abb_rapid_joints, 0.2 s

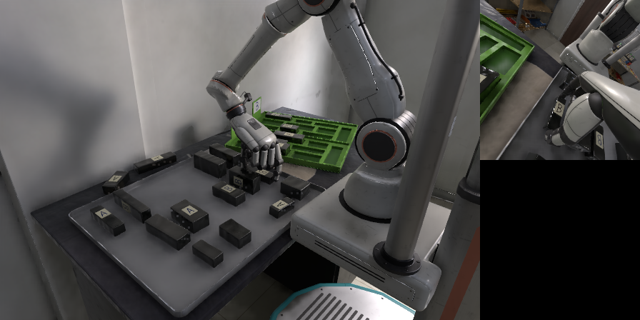R joints -5 26 110 -30 96 149, 434 10 34, 0 0 -100, -99 -13 0, 65, tips 21 8 176, 21 125 178, 9 62 105, -14 57 93, -30 55 84. Torso joints 427. Camera -193 732 573, 62 -63 -46, -71 -70 0
MoveAbsJ [-5.3,26.5,110.0,-30.2,96.4,149.3], vmax, fine, tool0;
g_MoveTo 64.7;
Set_thumb [21.4,7.6,176.5];
Set_index [20.9,125.4,178.1];
Set_middle [8.6,61.8,105.4];
Set_ring [-13.9,56.8,93.5];
Set_little [-30.4,55.2,84.1];
Set_torso [427.1];

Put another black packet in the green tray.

g_MoveTo 47.8;
Set_thumb [22.9,36.7,175.0];
Set_index [23.5,97.5,176.6];
Set_middle [8.6,61.9,100.8];
Set_ring [-13.9,57.3,89.4];
Set_little [-29.4,56.2,80.5];
